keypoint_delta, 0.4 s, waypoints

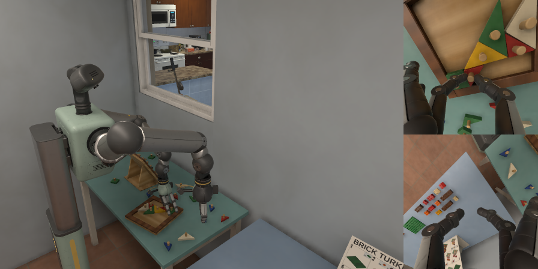R 9 747 908, 0 100 -1, -11 1 99, 24, tips 0 -21 145, 23 103 129, 0 20 147, -23 103 129. L -199 1044 1355, 4 100 -7, -53 8 84, 9, tips 0 15 145, 23 -95 135, 0 -12 147, -23 -94 135. Base. Camera 1091, 0 41 91, 100 -1 0

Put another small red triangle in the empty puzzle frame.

R500500500501500495500500504t500500500i500500500m500500500r500500500 L501503500504500491494502507t500498499i500500500m500504498r500499500 B500500500
